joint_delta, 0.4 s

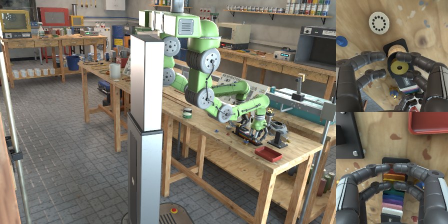R joints -12 0 43 54 146 107 -35, 553 -93 839, 14 4 -99, -96 -23 -14, 3, tips 18 -10 130, 18 9 130, -18 10 130, -18 -9 130. L joints -17 -4 54 48 42 -122 -135, 510 67 867, 0 0 -100, 97 -25 0, 16, tips 18 14 129, 18 -18 130, -18 -18 131, -18 23 131. Torso joints 770. Base. Camera -502 -1263 1574, 35 86 -37, 93 -36 5

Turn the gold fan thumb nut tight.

R496500497499501497504499t500500500i500500500m500504503r500499500 L497505495500501499469515t500513502i500499500m500499500r500497499 B500500500
